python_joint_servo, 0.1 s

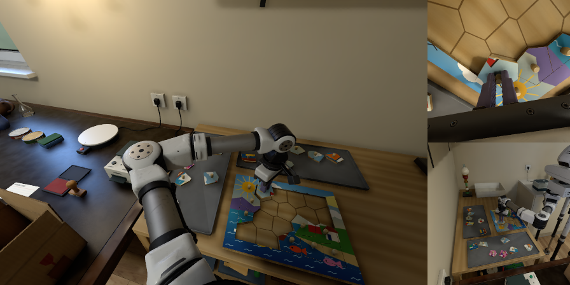R joints -45 93 86 117 86 92 57, 663 -100 49, 0 0 -100, -77 63 0, 11. Torso joints 557. Base. Camera 255 15 560, 77 14 -62, 18 -98 0
arm.servo_j([-0.790, 1.623, 1.507, 2.042, 1.493, 1.604, 1.001])
arm.gripper.move(0.011)
torso.move(0.557)
base.move(0.000, 0.000, 0.000)

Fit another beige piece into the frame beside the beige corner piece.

arm.servo_j([-0.791, 1.611, 1.529, 2.046, 1.514, 1.590, 0.998])
arm.gripper.move(0.000)
